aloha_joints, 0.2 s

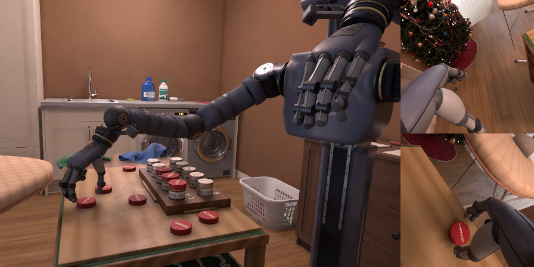R joints 48 31 -28 65 42 -65 0, 700 -326 44, 0 0 -100, 99 14 0, 59, tips 15 10 124, 24 83 125, 6 84 125, -10 40 66, -21 39 60. L joints 87 53 -62 112 66 -93 53, 545 225 302, 0 0 -100, -100 0 0, 96, tips 15 12 123, 21 -106 124, 4 -106 125, -13 -107 122, -28 -104 102. Torso joints 632. Base. Camera 956 428 334, -64 -75 -16, -76 65 4
[1.513, 0.919, -1.090, 1.957, 1.156, -1.623, 0.925, 1.00, 0.015, 0.012, 0.123, 0.021, -0.106, 0.124, 0.004, -0.106, 0.125, -0.013, -0.107, 0.122, -0.028, -0.104, 0.102, 0.831, 0.540, -0.482, 1.131, 0.724, -1.132, 0.001, 0.61, 0.015, 0.010, 0.124, 0.024, 0.083, 0.125, 0.006, 0.084, 0.125, -0.010, 0.040, 0.066, -0.021, 0.039, 0.060, 0.632, 0.000, 0.000, 0.000]

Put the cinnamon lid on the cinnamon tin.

[1.513, 0.919, -1.090, 1.956, 1.156, -1.623, 0.925, 1.00, 0.015, 0.012, 0.123, 0.021, -0.106, 0.124, 0.004, -0.106, 0.125, -0.013, -0.107, 0.122, -0.028, -0.104, 0.102, 0.823, 0.538, -0.481, 1.122, 0.724, -1.115, -0.004, 0.56, 0.015, 0.014, 0.124, 0.024, 0.079, 0.125, 0.006, 0.080, 0.125, -0.010, 0.040, 0.065, -0.022, 0.039, 0.060, 0.632, 0.000, 0.000, 0.000]
